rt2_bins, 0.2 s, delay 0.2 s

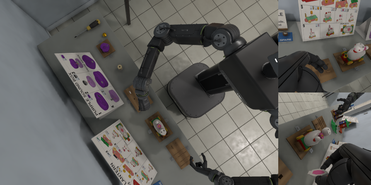R 533 -167 925, 41 0 -91, 1 100 0, 6, tips 13 26 104, 13 51 105, 6 38 53, -8 35 47, -18 34 43. L 436 245 927, -38 -70 -61, -90 13 40, 52, tips 12 -7 105, 20 -71 106, 5 -72 105, -8 -33 55, -18 -33 50. Base. Camera 559 -168 2058, -5 -7 -100, -82 57 1

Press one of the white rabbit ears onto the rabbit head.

0 126 166 129 127 128 127 255 128 128 128 128 128 128 128 128 128 128 128 128 128 128 128 128 128 128 128 128 128 90 128 128 128 128 128 128 128 128 128 128 128 128 128 128 128 128 128 128
